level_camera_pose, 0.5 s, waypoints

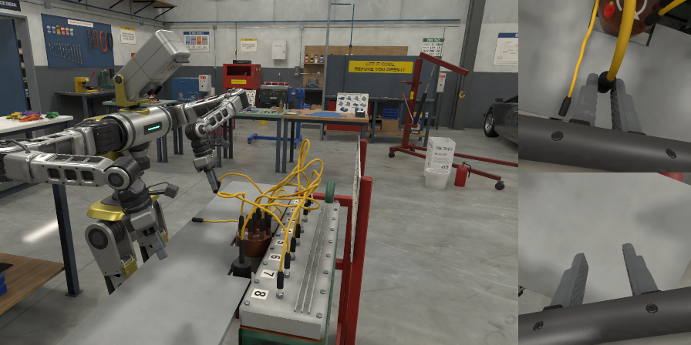R -229 434 800, 32 94 11, 32 0 -95, 40. L -151 430 1268, 32 95 -5, -19 0 -98, 16. Base. Camera 610, 0 28 96, 100 -2 0
R443608450532594511532500405040 L462607567532595495481500402016 B500500500

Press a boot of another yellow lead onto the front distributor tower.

R443609450 L472615560560578485476500403000 B499500500
